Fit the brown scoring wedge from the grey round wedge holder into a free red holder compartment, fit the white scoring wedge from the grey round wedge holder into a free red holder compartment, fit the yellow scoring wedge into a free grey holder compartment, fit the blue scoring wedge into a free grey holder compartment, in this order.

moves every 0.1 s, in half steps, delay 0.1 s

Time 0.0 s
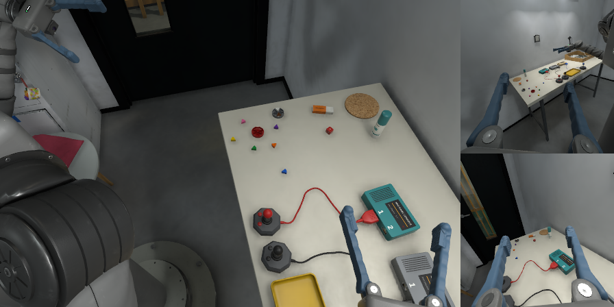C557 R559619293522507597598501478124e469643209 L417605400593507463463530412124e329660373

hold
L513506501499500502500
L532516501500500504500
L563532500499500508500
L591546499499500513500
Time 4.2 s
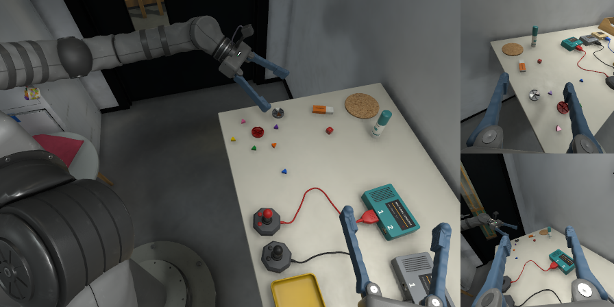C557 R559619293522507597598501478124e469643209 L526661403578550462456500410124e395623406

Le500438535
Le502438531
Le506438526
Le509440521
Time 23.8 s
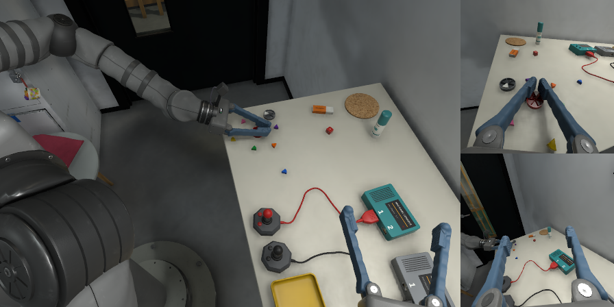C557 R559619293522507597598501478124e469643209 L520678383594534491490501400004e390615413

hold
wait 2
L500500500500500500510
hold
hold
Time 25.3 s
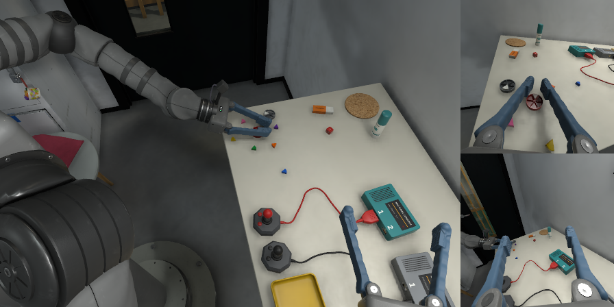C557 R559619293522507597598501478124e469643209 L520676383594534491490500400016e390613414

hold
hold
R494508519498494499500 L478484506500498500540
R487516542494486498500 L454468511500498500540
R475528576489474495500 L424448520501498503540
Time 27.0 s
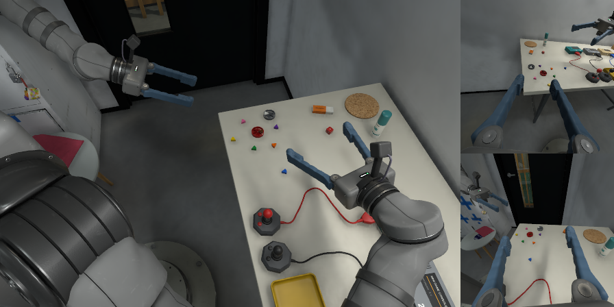C557 R539641350458533585588492546124e518630232 L463649397592539496496500400060e334581428

R463548619482458490500e581486643 L415492521
R463548619482458490500e566492658 L449496513499500502500
R463548619482460490500e550494669
R462546621482460490500e538490679 L490500502
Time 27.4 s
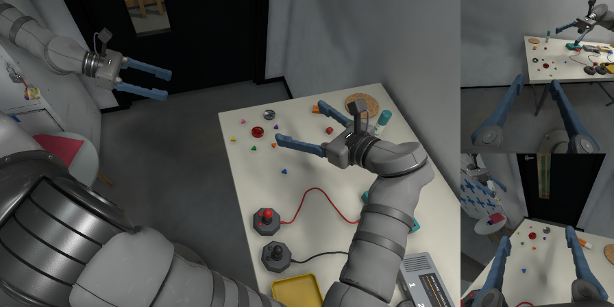C557 R534648367443541571576493565124e527629250 L450648400591540497496500400060e322580424

R462544621482460490500e526482687
R463542614482460490500
R467538605484462491500
R472530586487470490500
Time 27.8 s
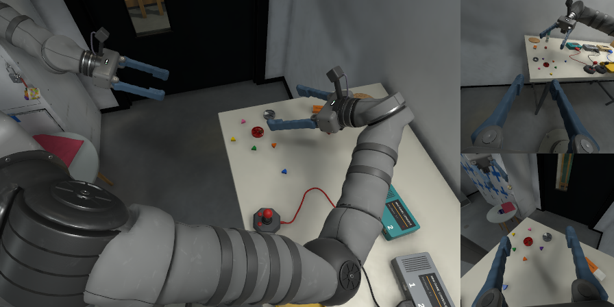C557 R527657388430551550557497582124e532625286 L449648400591541497496500400060e320579424

R482522564490478492500
R489514537
hold
hold
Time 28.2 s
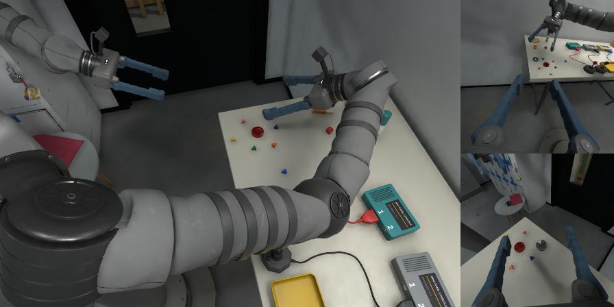C557 R524661398426555539546500589124e531621300 L449648400591541497496500400060e320579424

R499500502
hold
hold
hold
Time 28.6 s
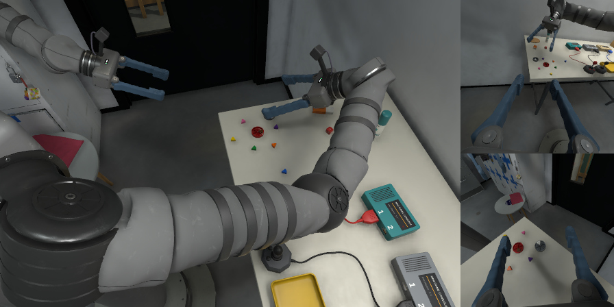C557 R523661399426556538546500589124e531621301 L449648400591541497496500400060e320579424

Re512478498
Re519464495
Re529448493
Re536432491
Re542416492
Re547400492
Re551390493
Re551388493
Re551388493
Re551388493
Re551388493
Re552386494
Re552386494
Re552386494
Re552386494
Re552386494
Re552386494
Re552386494
Re552386494
Re552386494
Re552386494
Re552386494
Re552386494
Re552386494
Re552386494
Re552386494
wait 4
R497500503500498500500
R489498506500496500500e503490508
R479496509502492501500e506482511
R471494512504490502500e508476512
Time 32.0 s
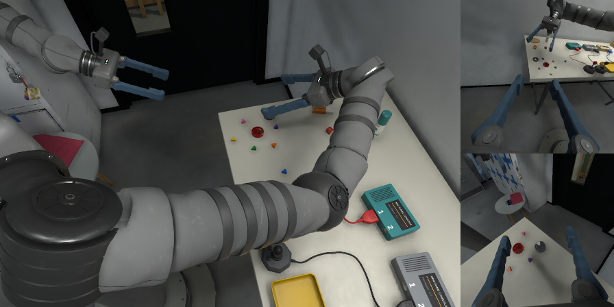C557 R522661399426556537545500589124e531621301 L449648400591541497496500400060e320579424

R466494514504488502500e510472513
R463494515504488502500e511466515
R462496512504488502500e513462514
R466498509504490502500e513456514
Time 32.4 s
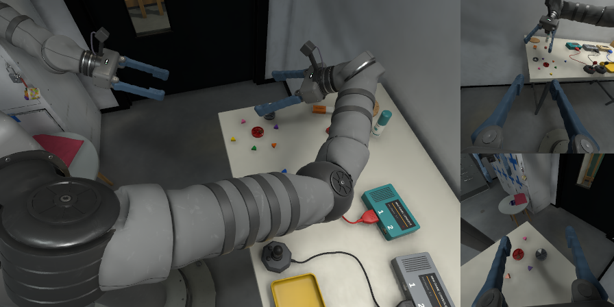C557 R517660401423555533539498592124e532616304 L449648400591541497496500400060e320579424

R469504507503492503500e514454513
R479508504e514450513
R488512502e513450510
R501514498497502501500e514448508
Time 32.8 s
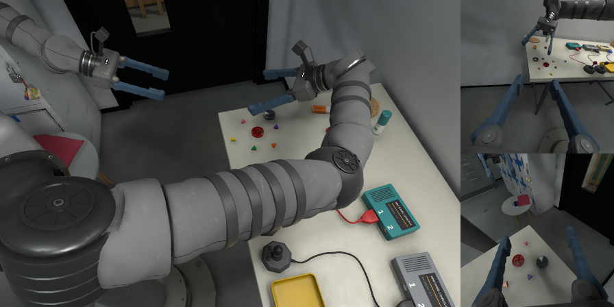C557 R512660402421553531535497594124e534609306 L449648400591541497496500400060e320579424

R511516494497506501500e514450504
R521516491496510498500e513452501
R530518491496512498500e512454498
R534516491497512497500e510458498
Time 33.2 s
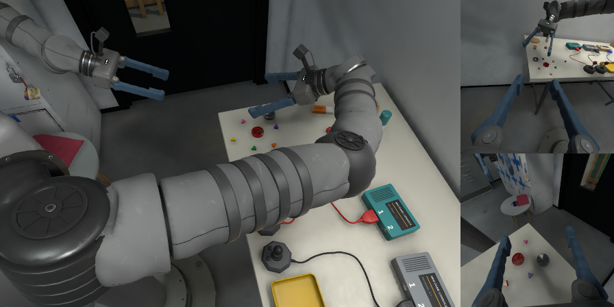C557 R514663401422553533538499592124e537599307 L449648400591541496496500400060e320579424

R536516491497512497500e509464499
R534512491497512497500e508470497
R529510493497510497500e506478496
R519506495e503484497
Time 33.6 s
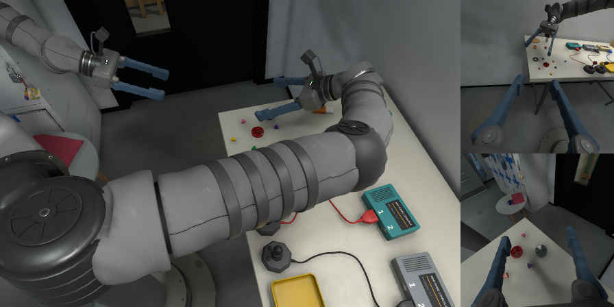C557 R519665400425555537544500590124e538594306 L449648400591541497496500400060e320579424

R512504497
hold
hold
hold
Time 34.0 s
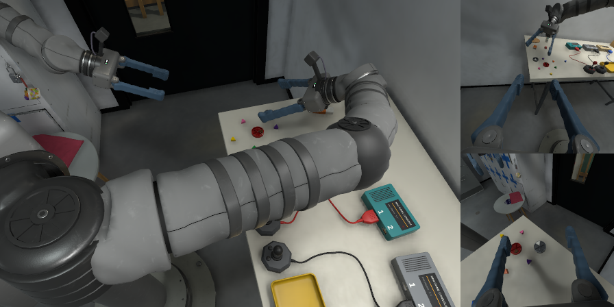C557 R521666400426556538546500589124e538593306 L449648400591541497496500400060e320579424

R494522504500500500460
R489542506498502499460
R486556507498502499460
R486550507
R492536503500500500460
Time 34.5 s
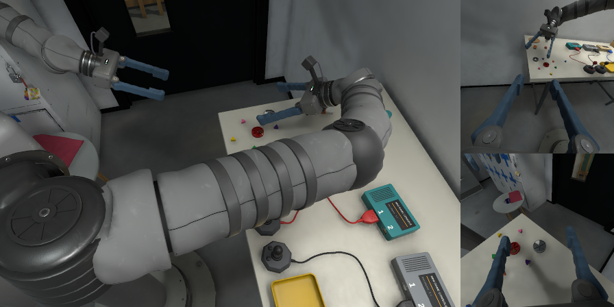C557 R519672401426556538546500589110e537597309 L449648400591541497496500400060e320579424

R497520503500500500460
R497508501500500500462
hold
hold
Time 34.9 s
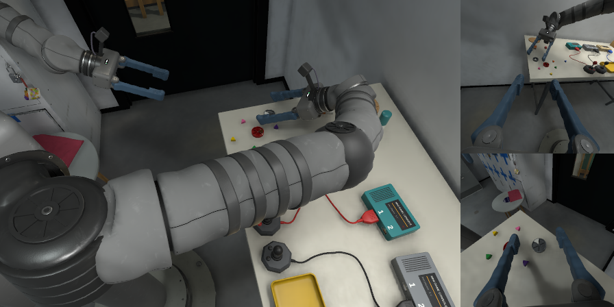C557 R519675401426556538546501589084e536599310 L449648400591541497496500400060e320579424

hold
hold
hold
hold
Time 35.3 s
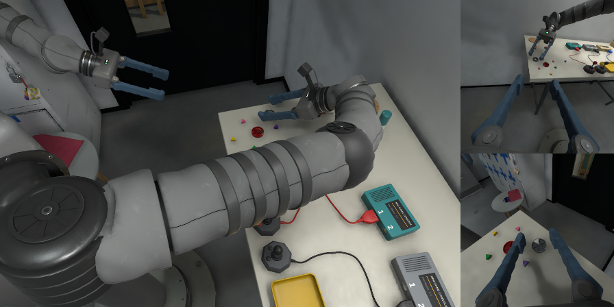C557 R519675401426556538546500589046e536599309 L449648400591541496496500400060e320579424

hold
R503508499
R503514499502500501500
R501520498
R500520500
